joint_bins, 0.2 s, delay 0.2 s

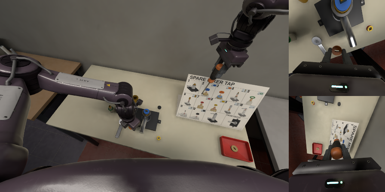R joints 144 42 -145 96 -73 35 -141, 500 -323 383, 0 0 -100, 100 2 0, 29. L joints 87 26 -115 113 -66 -12 -47, 354 72 115, 0 -1 -100, -67 -74 1, 33. Torso joints 855. Base. Head 0 55. Camera 128 -1 735, 57 0 -82, 0 -100 0

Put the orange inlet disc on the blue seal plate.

128 128 128 128 128 128 128 0 131 109 136 99 123 142 148 1 128 128 128 128 128 128
